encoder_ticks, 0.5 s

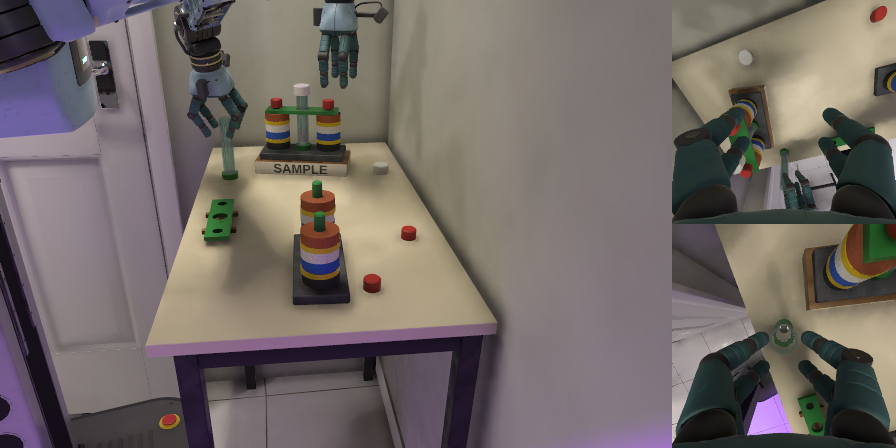R joints 107 -20 -110 83 -81 56 -47, 340 218 121, 14 22 -97, 85 -52 0, 33, tips 18 -23 131, 19 26 132, -19 24 131, -19 -25 131. L joints 96 21 -86 68 -87 98 -75, 563 109 231, 0 0 -100, -53 -85 0, 80, tips 19 48 131, 19 -49 131, -19 -48 131, -19 49 131. Torso joints 692. Base. Camera 201 -882 424, 30 85 -44, 94 -34 0
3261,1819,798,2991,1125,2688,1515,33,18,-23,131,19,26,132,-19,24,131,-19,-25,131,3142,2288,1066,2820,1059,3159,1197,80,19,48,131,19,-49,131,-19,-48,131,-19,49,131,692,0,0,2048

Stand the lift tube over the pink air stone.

3269,1826,805,2996,1130,2694,1517,4,18,1,122,19,-11,115,-19,-10,116,-19,11,116,3142,2288,1066,2820,1059,3159,1197,80,19,48,131,19,-49,131,-19,-48,131,-19,49,131,692,0,0,2048
